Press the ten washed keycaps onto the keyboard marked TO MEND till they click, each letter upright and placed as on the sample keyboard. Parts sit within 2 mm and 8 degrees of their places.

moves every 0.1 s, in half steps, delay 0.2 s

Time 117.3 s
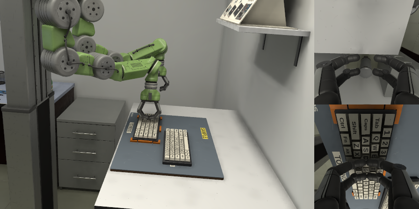C518 R501631601500599484600500499000t518493631i518506631m482507632r482493631e449560554 L509618688500600505400500504028t518522630i518478631m482478631r482522631e449569639

R497502497
R497512497
R497520497
R495526496t500504498i500493497m500493496r500507496
R495534494t500509496i500487493m500485491r500515491e500506500 Le503508503
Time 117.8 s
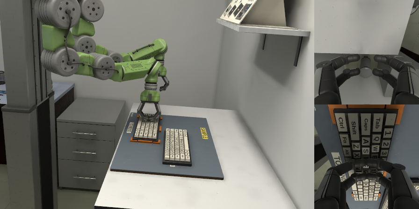C518 R501632601500599485600500499000t518493629i518505630m482506631r482494631e449560554 L509618688500600505400500504028t518522630i518478631m482478631r482522631e449569639

R495534494t500513493i500481488m500480485r500520485
hold
R493530494495500503500
hold
hold
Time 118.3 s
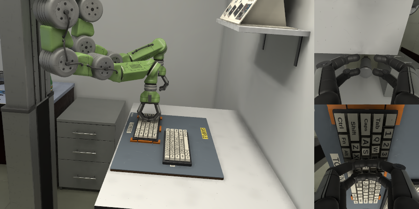C518 R501633601501599487600499499000t518494627i518505627m482506631r482494631e449560553 L509617688500600505400500504028t518522630i518478631m482478631r482522631e449570639

R493504494i500482491m500480486r500520486e501506504 Le500498500
R493482494t500504498i500491495m500489491r500511491
R495472494t500489501i500509500m500508498r500492498
R499470498t500480502i500521502m500521500r500479500
R495480496t500482503i500522503m500522502r500478502
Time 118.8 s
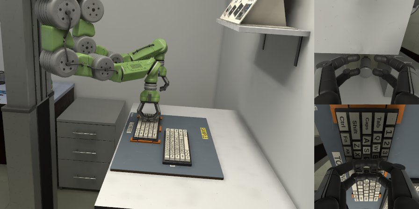C518 R500631601500599485600500499000t518493629i518505629m482506630r482494630e448561553 L510618688500600505400500504028t518522630i518478631m482478631r482522631e449570639

R495488496t500487503i500516502
Rt500494501
hold
hold
Rt500501499
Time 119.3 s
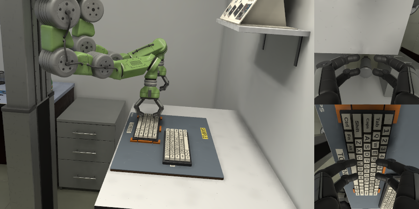C518 R500627600500599485600500499040t518472632i518527631m482528631r482472631e448559553 L509618688500600505400500504028t518522630i518478631m482478631r482522631e449570639

R499496498
R500482494
R504464487502500501500
R515442471506500500500
R524424455511500499500
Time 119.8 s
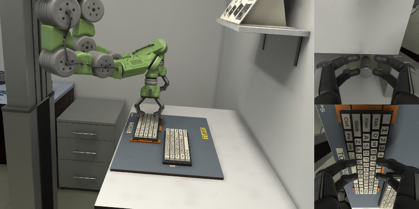C518 R501625600500599485600500499040t518472631i518528631m482528631r482472631e448558553 L509618688500600505400500504028t518522630i518478631m482478631r482522631e449570639

R526416447513500500500
R525418449510500501500
R519434464506500502500
R509454482502500501500
R502476492
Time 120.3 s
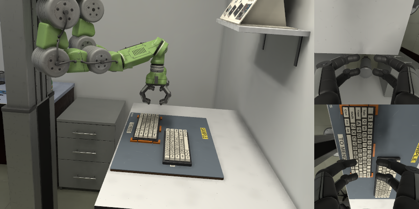C518 R507605589500600494600500499040t518472631i518528631m482528631r482472631e447552545 L509618688500600505400500504028t518522630i518478631m482478631r482522631e449570639

R499492498500500500500
hold
hold
hold
hold
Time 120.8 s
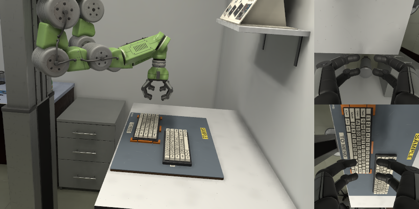C518 R508601588500600495600500499040t518472631i518528631m482528631r482472631e448549544 L509618688500600505400500504028t518522630i518478631m482478631r482522631e449570639

R499498498
hold
hold
hold
hold
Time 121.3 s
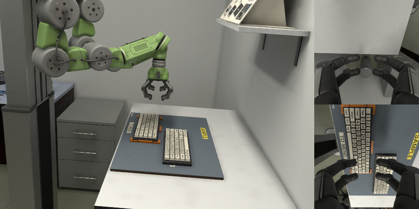C518 R508601588500600495600500499040t518472631i518528631m482528631r482472631e448549544 L509618688500600505400500504028t518522630i518478631m482478631r482522631e449570639

hold
hold
hold
hold
hold
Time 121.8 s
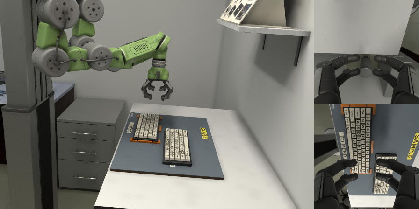C518 R508601588500600495600500499040t518472631i518528631m482528631r482472631e448549544 L509618688500600505400500504028t518522630i518478631m482478631r482522631e449570639

done
